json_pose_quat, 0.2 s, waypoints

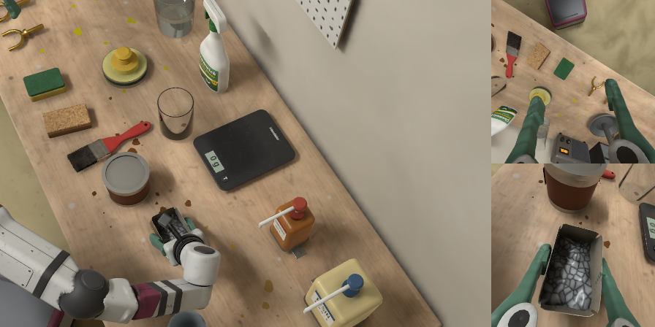R 234 -552 32, 49 49 -72, 70 -71 0, 71. L 524 -50 306, 0 0 -100, 0 100 0, 100. Camera -233 -761 1293, 48 7 -87, 26 -96 7
{"right": {"position": [0.234, -0.552, 0.032], "rotation": [0.144, -0.858, -0.353, -0.345], "gripper": 0.071}, "left": {"position": [0.524, -0.050, 0.306], "rotation": [0.001, 0.000, 1.000, 0.000], "gripper": 0.100}}

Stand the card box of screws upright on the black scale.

{"right": {"position": [0.236, -0.553, 0.037], "rotation": [0.140, -0.860, -0.348, -0.346], "gripper": 0.062}}
